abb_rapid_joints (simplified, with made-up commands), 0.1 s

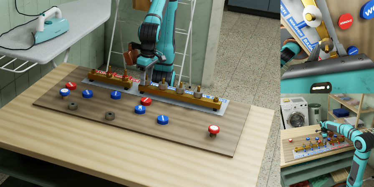R joints -18 -5 111 0 74 108, 572 164 81, 0 0 -100, 100 -1 0, 49. Base. Camera 2171 1005 1004, -77 -42 -48, -50 86 6
MoveAbsJ [-17.8,-4.8,111.0,0.0,73.7,108.1], v10, fine, tool0;
g_MoveTo 49.2;
Set_base [0.0,0.0,0.0];

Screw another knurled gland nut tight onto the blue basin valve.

MoveAbsJ [-17.9,-4.8,110.9,0.0,73.8,72.7], v10, fine, tool0;
Set_base [-0.1,0.1,0.0];
